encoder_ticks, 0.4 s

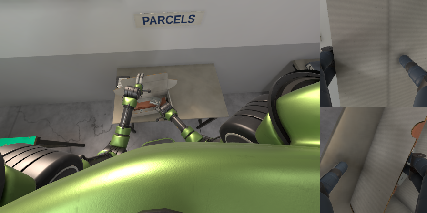R joints -25 -11 86 -1 -80 -7, 400 -67 852, 49 30 -82, 70 43 57, 87, tips 0 -53 146, 12 51 147, -12 51 147. L joints -23 -2 103 -2 -74 5, 591 22 1080, 88 -29 -38, -36 12 -92, 87, tips 0 53 146, 12 -52 147, -12 -52 147. Torso joints 834. Base. Head -12 69. Camera 87 -12 1814, 35 -7 -93, -20 -98 0
1768,1920,3029,2040,1136,1973,87,0,-53,146,12,51,147,-12,51,147,1789,2025,3225,2022,1205,2100,87,0,53,146,12,-52,147,-12,-52,147,834,0,0,2048,1917,2830

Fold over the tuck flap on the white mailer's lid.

1769,1922,3026,2040,1137,1972,88,0,-54,146,12,52,147,-12,52,147,1747,1919,3127,1896,1701,2236,81,0,47,146,12,-48,147,-12,-47,147,834,0,0,2048,1916,2830
